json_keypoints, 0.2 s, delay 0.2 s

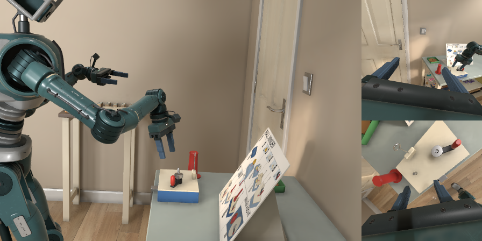R 525 -166 932, 24 -5 -97, -71 -69 -14, 60. L 421 307 1146, 83 -55 -7, -55 -82 -17, 110. Base. Camera 118 -1557 1363, 30 93 -21, 95 -30 5
{"right": {"points": [495.5, -159.7, 1047.7, 553.2, -138.6, 937.2, 496.2, -193.5, 925.9]}, "left": {"points": [320.9, 373.3, 1154.4, 384.8, 254.3, 1134.8, 456.7, 360.2, 1157.3]}, "base": [0.0, 0.0, 0.000]}

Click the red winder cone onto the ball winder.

{"right": {"points": [505.3, -129.2, 1046.3, 564.2, -97.4, 938.9, 525.4, -166.4, 927.1]}, "left": {"points": [321.0, 373.3, 1154.4, 384.9, 254.4, 1134.7, 456.8, 360.3, 1157.3]}}
